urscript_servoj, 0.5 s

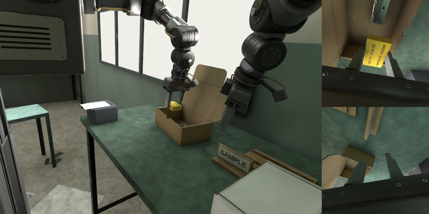R joints 99 40 -115 108 -51 8 29, 503 -201 172, 0 34 -94, -77 -60 -22, 44. L joints 98 3 -124 89 -66 8 -95, 516 111 113, -1 17 -99, -100 0 1, 44. Torso joints 800. Base. Camera 95 -570 372, 44 84 -33, 89 -45 6
servoj([1.7307, 0.7003, -2.0053, 1.8903, -0.8951, 0.1459, 0.5043]) # right
rq_move(154) # right
servoj([1.7033, 0.0450, -2.1660, 1.5601, -1.1558, 0.1322, -1.6516]) # left
rq_move(152) # left
set_torso([0.800])
set_base([0.000, 0.000, 0.0000])

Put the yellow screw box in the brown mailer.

servoj([1.7304, 0.6996, -2.0055, 1.8880, -0.8950, 0.1476, 0.5031]) # right
servoj([1.6906, 0.0377, -2.1795, 1.5171, -1.1439, 0.1314, -1.6878]) # left
rq_move(158) # left
set_base([0.000, 0.000, -0.0001])
